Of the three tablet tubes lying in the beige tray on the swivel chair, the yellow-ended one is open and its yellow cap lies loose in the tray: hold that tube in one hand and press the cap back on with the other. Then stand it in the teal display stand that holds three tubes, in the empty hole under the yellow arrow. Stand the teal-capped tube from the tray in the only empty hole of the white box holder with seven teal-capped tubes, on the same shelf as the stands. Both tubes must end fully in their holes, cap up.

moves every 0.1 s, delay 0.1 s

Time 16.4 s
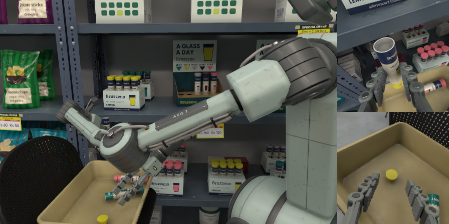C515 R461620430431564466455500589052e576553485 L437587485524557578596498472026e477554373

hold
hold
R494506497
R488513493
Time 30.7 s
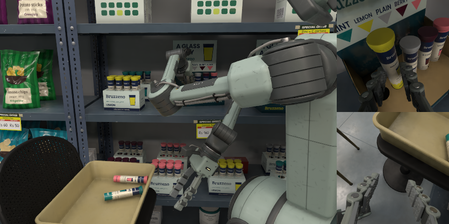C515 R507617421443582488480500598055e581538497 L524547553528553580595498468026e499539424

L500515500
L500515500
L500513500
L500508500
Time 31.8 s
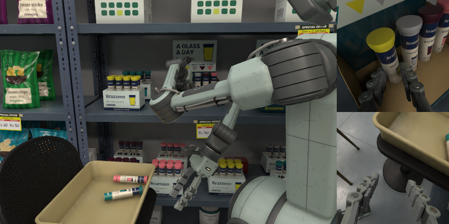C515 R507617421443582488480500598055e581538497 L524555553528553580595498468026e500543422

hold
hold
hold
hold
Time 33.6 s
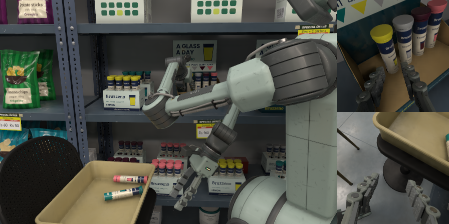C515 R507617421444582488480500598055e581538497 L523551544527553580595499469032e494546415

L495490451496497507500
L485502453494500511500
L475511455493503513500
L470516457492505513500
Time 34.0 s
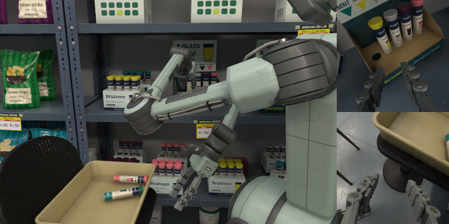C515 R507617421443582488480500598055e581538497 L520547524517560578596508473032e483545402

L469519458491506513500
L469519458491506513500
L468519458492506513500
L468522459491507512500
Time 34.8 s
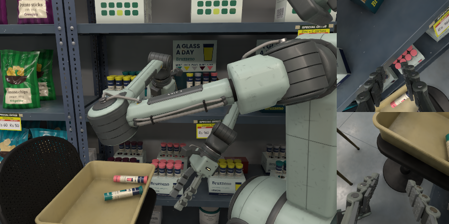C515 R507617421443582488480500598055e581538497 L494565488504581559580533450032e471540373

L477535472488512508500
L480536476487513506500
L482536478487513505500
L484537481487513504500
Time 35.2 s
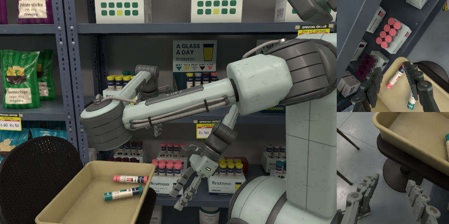C515 R507617421443582488480500598055e581538497 L484580475503591542564530430042e470539366

L485537484487513503500
L487538486487513503500
L489537488487512502500
L491536490487512502500
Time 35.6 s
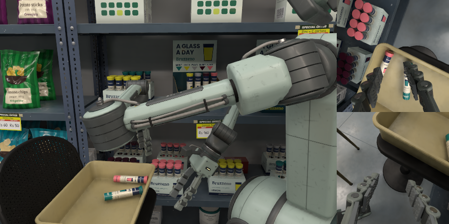C515 R507617421443582488480500598055e581538497 L477597467505597523547518413042e471541369

L491533491488512501500
L493525493491509501500
L495517495494506501500
L498508498
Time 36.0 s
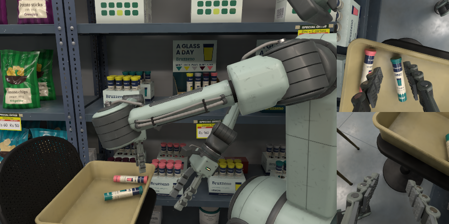C515 R507617421444582488480500598055e581538497 L473611463506600504531502405042e473543376

hold
L500500500
hold
L500501500
L499509500
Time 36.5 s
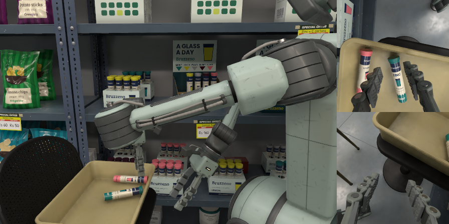C515 R507617421443582488480500598055e581538497 L473613463506600502529500404042e473544377

L499518499
L499526499500501500500
L498530500
L499529500
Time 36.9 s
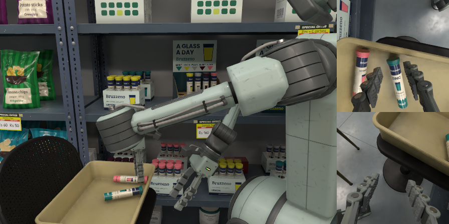C515 R507617421444582488480500598055e581538497 L472621463506600502528500404042e474546378

L499524499
L500518499
L500513500500500501483
L500508500
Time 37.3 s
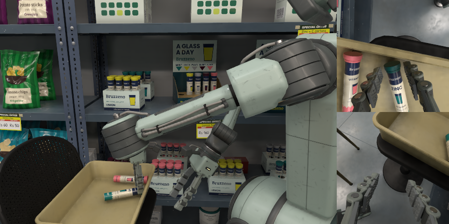C515 R507617421444582488480500598055e581538497 L472632462506600502528500404042e477551379

L500503500500500500500
hold
L500500501
hold
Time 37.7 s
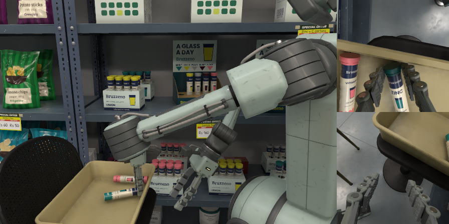C515 R507617421443582488480500598055e581538497 L472634462505600501528500404033e477552380

hold
L500500500500500500490
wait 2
L500487500
L500473500
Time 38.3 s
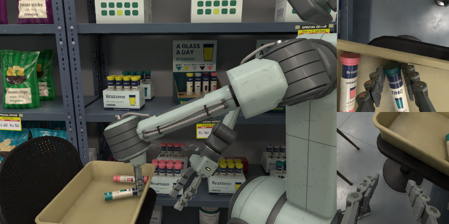C515 R507617421443582488480500598055e581538497 L472634463505600501528500404032e477552380

L499459499501500499500
L500452498502500498500
L501453494507500496500
L501460491512499494500
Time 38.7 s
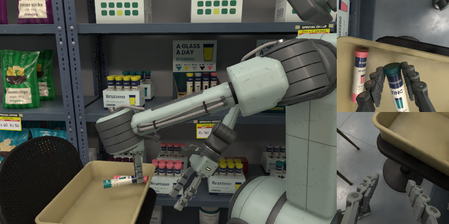C515 R507617421444582488480500598055e581538497 L472618462507600504528502404032e474545376

L501472489515499492500
L501482488516499491500
L502486488516499490500
L502486488516499490500
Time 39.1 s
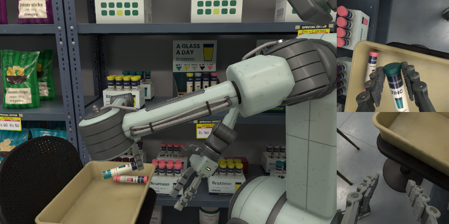C515 R507617421443582488480500598055e581538497 L472604458517595525531519407032e471542358

L501486488516499491500
L501486488516499491500
L501486488516499491500
L501485488516499491500
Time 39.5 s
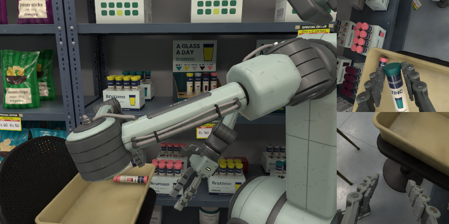C515 R507617421444582488480500598055e581538497 L473598452530583548536537414032e473541340

L502483490516498491500
L503482492516498490500
L503481494515498489500
L504478497514498489500
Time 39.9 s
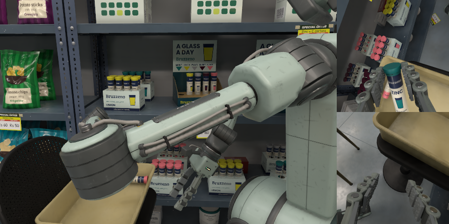C515 R507617421443582488480500598055e581538497 L474590448539563567544551426032e477540327

L505475502513498488500
L506473506512497486500
L507471510512497485500
L508468513511497485500
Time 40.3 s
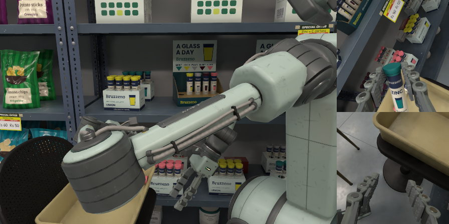C515 R507617421444582488480500598055e581538497 L476580448545540579557555439032e480541322

L509466517509497484500
L511464521508497484500
L512462525507497483500
L512460528506497482500e497509516
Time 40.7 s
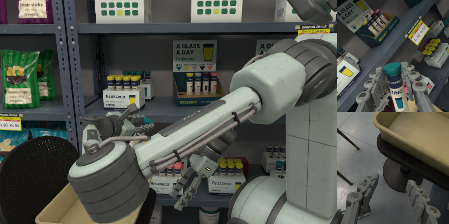C515 R507617421444582488480500598055e581538497 L480565456548517586573547450032e481545324

L512460530504497482500
L512460532503497483500
L512461534502498483500
L512461535502498483500
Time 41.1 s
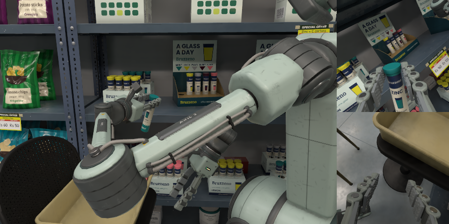C515 R507617421444582488480500598055e581538497 L485547469547498588585529456032e479549332

L512461534501498483500
L512464531501498484500
L508473524501498488500
L505483516501498492500
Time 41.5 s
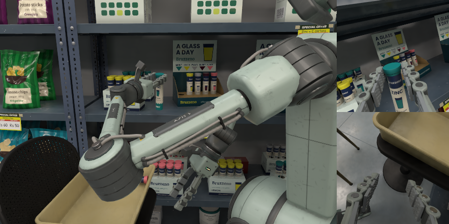C515 R507617421444582488480500598055e581538497 L491530484542485589591507458032e476551346

L503491508
L502497502500500499500
hold
hold
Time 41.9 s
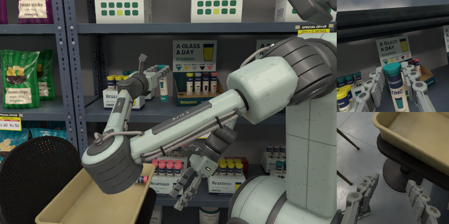C515 R507617421444582488480500598055e581538497 L492525488540481590591500459032e476552350

L499497512501496500500
L498494526501491500500
L497491539501486500500
L496488547501483500500
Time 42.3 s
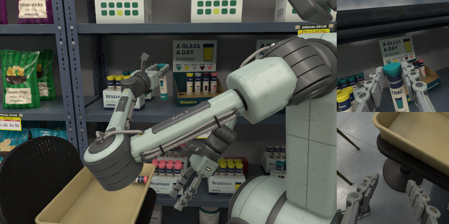C515 R507617421444582488480500598055e581538497 L492524494534481592594500465032e475552354

L497487551501482500500
L496487552501481500500
L496487552502481500500e503486553
L496487552502481500500e510490557
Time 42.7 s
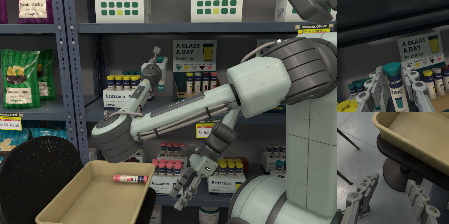C515 R507617421444582489480500598055e581538497 L491519516509479597600501491032e474547373

L496488552501481500500e516490559
L496487552500481500500e523490560
L494490550499481500500e528489559
L490493548498481499500
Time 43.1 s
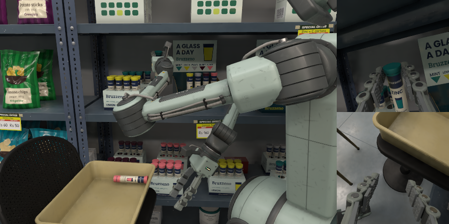C515 R507617421443582489480500598055e581538497 L489513539482476596598501519032e481543399

L485498543497483498500
L482502538495484497500
L478506532492485496500
L477509526491487496500
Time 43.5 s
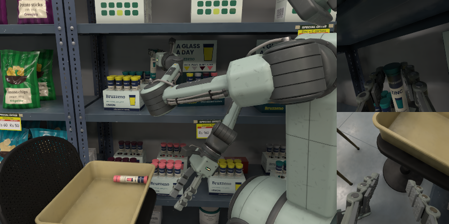C515 R507617421444582488480500598055e581538497 L483512559457481588590499543032e495536421

L480508518493491496500
L486507511495494497500
L492504505
L497501501499499499500
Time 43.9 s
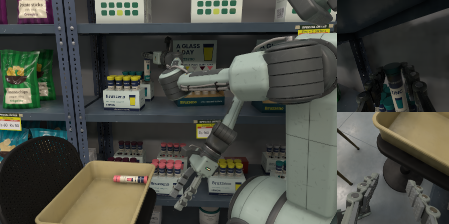C515 R507617421444582488480500598055e581538497 L475515567444493583583500556032e506529432

L499500500
hold
hold
hold
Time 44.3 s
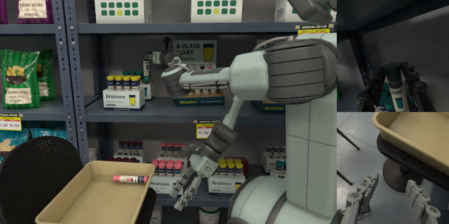C515 R507617421444582488480500598055e581538497 L474515568443495582582500557032e507528433

L500505501500500501500
L500509503499500501500
L500510503
L500510501
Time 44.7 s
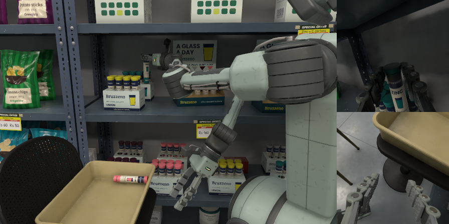C515 R507617421444582488480500598055e581538497 L474518569443495582582501557032e508529433

L500516500
L500522500
L500527500
L500529499
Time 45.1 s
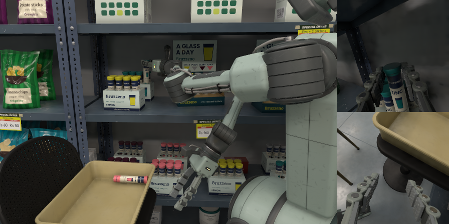C515 R507617421444582488480500598055e581538497 L474526569443495582582501557032e509532433

L500525499
L500520500
L500517500
L500514500
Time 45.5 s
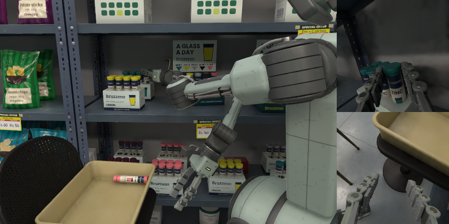C515 R507617421444582488480500598055e581538497 L474537569443495582582501557032e511537433

L500508500
hold
hold
L500500499500499500510
L500500499500499500507
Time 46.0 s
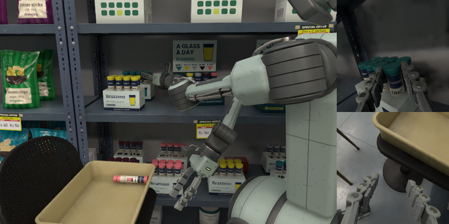C515 R507617421443582488480500598055e581538497 L474539569443495582582501557032e512538433

hold
hold
hold
hold
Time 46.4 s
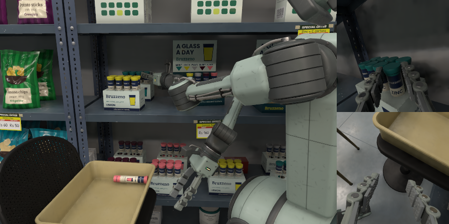C515 R507617421444582488480500598055e581538497 L474539568443494582582501558036e512538433

L503499496
L510495487
L515486480501502501500
L518474477504505502500
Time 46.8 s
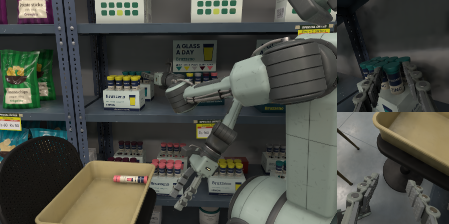C515 R507617421443582488480500598055e581538497 L476539566443495582582501558039e509540431

L518463479507508503500
L518456482508510505500
L516458479509513505500
L514466470508515504500
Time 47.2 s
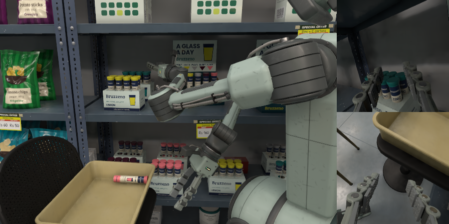C515 R507617421443582488480500598055e581538497 L484524557452485587588501548039e497542420

L510480461506517503500e464500455
L508492454504517502500e465503447
L505501450502517501500e471508443
L504506450501517500500
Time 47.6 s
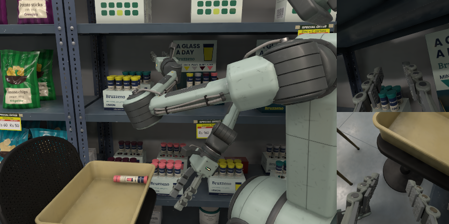C515 R507617421443582488480500598055e581538497 L489514540475476594596501526039e482542402

L504508450500516500500
L504509449500516500500
L504509449501516500500
L503510449500516500500
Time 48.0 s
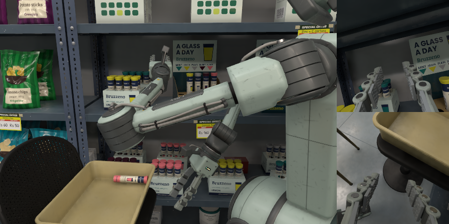C515 R507617421443582488480500598055e581538497 L491517518498476597600501502039e474547376

L503509451500516501500
L504508453501515501500
L503508460500513500500
L501506471500510500500
